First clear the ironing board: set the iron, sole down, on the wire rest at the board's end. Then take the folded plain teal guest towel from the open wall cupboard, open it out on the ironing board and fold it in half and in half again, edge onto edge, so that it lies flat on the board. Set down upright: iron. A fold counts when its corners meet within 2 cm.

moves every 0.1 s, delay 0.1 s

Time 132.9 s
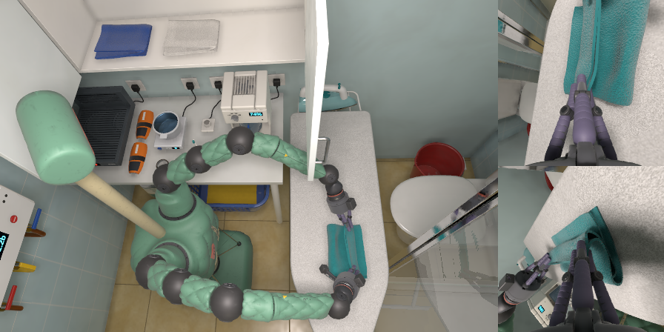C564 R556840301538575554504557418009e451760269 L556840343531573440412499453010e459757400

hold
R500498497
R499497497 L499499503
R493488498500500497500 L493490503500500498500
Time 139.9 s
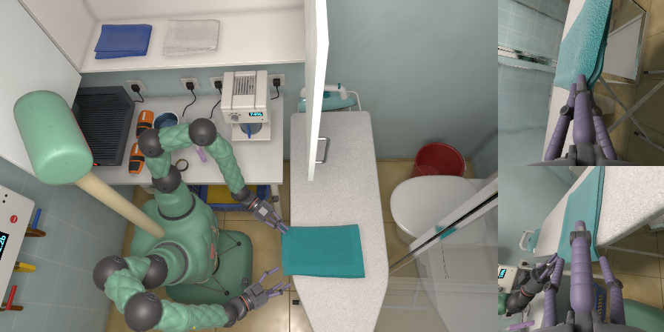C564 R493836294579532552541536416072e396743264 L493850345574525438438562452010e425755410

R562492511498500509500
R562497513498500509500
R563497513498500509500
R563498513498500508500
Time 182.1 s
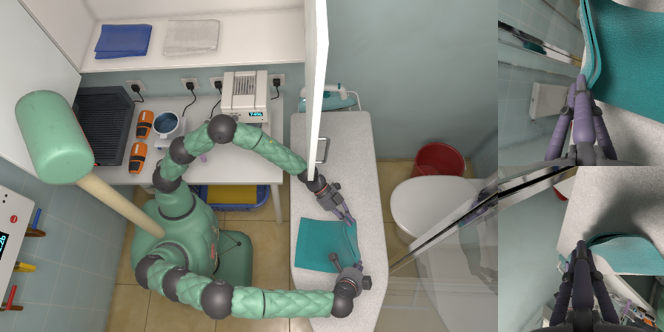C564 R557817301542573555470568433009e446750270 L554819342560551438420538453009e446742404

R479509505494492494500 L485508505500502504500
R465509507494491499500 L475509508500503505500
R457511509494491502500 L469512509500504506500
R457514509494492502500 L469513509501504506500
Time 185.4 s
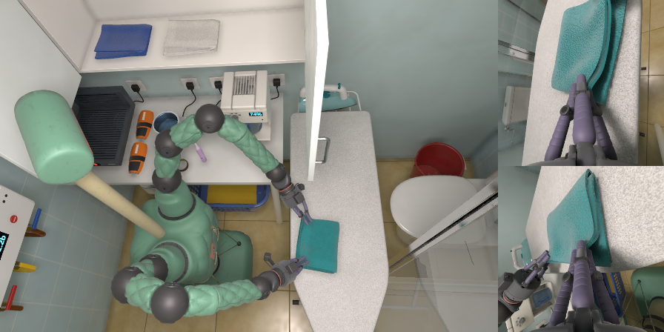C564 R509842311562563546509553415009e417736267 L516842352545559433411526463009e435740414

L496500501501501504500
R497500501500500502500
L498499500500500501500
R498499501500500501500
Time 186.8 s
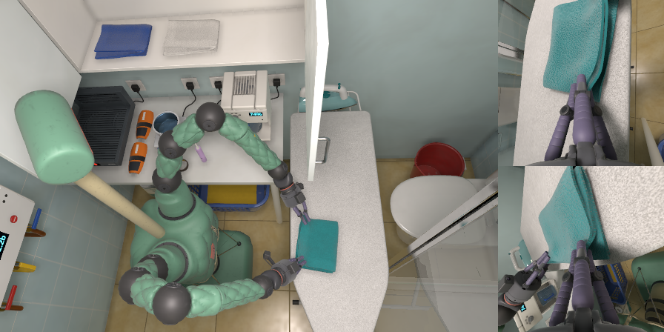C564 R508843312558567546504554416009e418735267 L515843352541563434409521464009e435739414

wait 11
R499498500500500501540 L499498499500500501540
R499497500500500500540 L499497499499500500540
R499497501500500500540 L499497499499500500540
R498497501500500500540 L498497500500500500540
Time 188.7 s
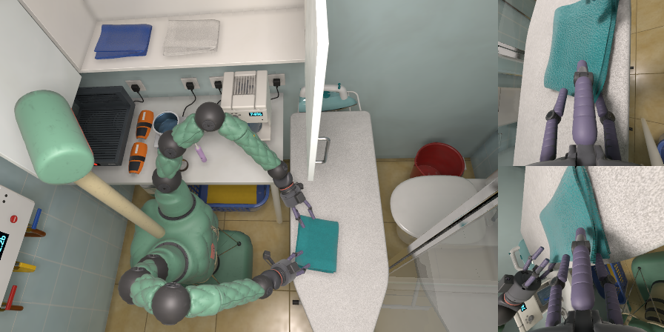C564 R508842312558567546504554416049e418735267 L514842352541563434409521464053e435738414

hold
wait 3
R491498496 L493498506
R483497492 L487497512
R478495489 L481495515
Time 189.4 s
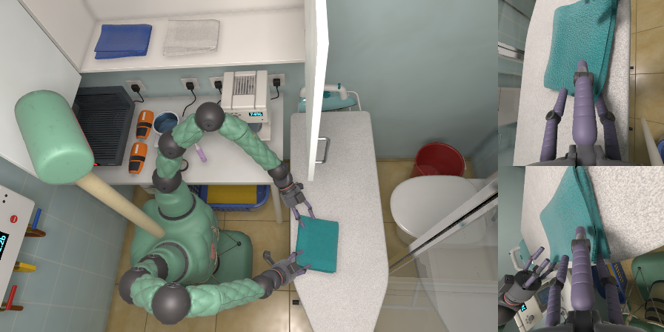C564 R507842311558567546504554416053e417734267 L514842352541563434409521464053e435738415

R477493488 L480493515
R478486487 L479487512
R479477485 L478480509
R477467483 L474470507
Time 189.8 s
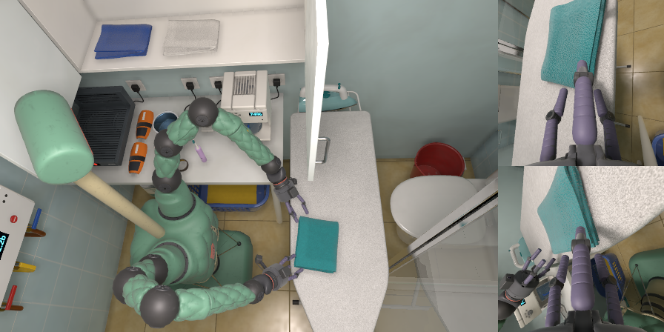C564 R499840307558567546504554416053e410731265 L507840357541563434409521464053e429735418

R474460480 L470464507
R472458479 L467461507
R474459480 L469463507
R478467484 L474470505
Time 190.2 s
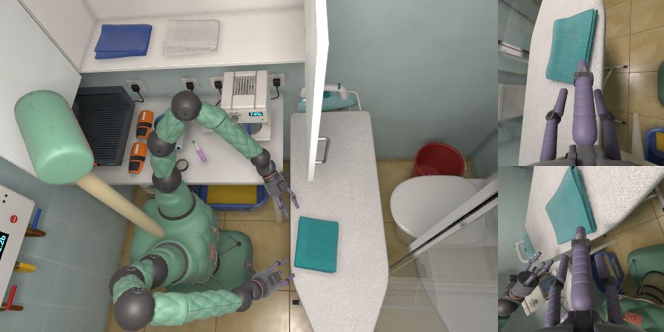C564 R491827300558567546504554416053e396722263 L497829360541562434409521463053e415726420

R484475488 L481478503
R491486494 L489487502
hold
L499497500
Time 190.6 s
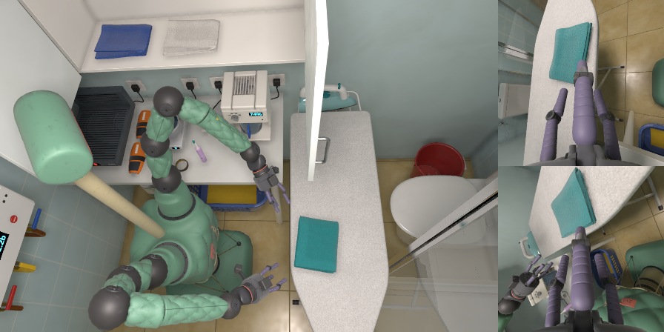C564 R484817295558567546504554416053e384718264 L490820362541563434409521463053e404721420

hold
R499498500
hold
hold
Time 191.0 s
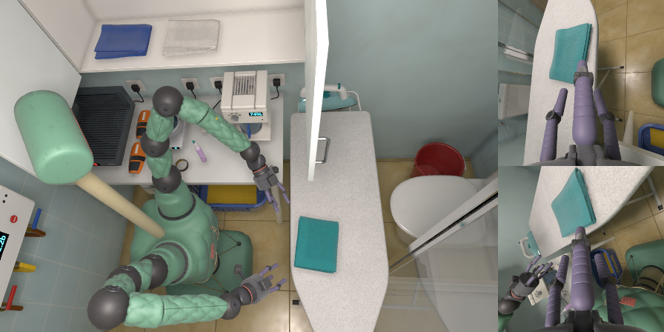C564 R484817295558567546504554416053e384718264 L490820362541563434409521464053e404721420

hold
hold
hold
hold
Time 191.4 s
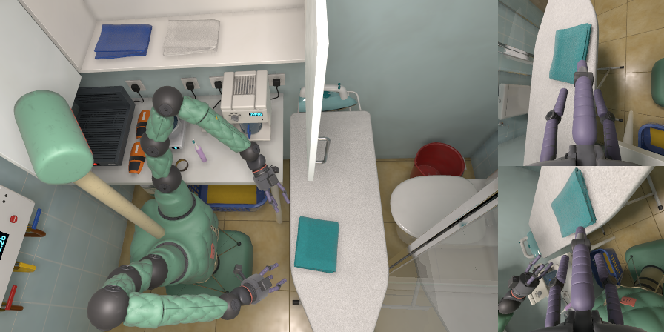C564 R484817295558567546504554416053e384718264 L490820362541563434409521464053e404721420

hold
hold
hold
hold
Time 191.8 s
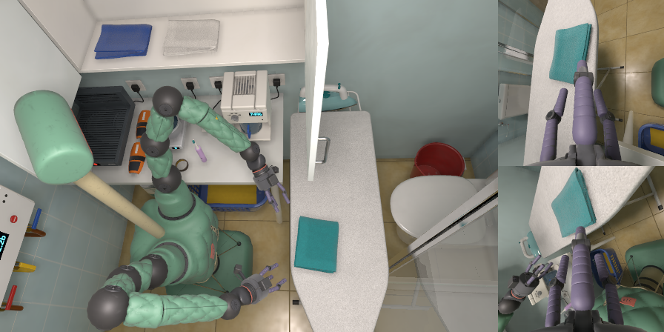C564 R484817295558567546504554416053e384718264 L490820362541563434409521464053e404721420

done
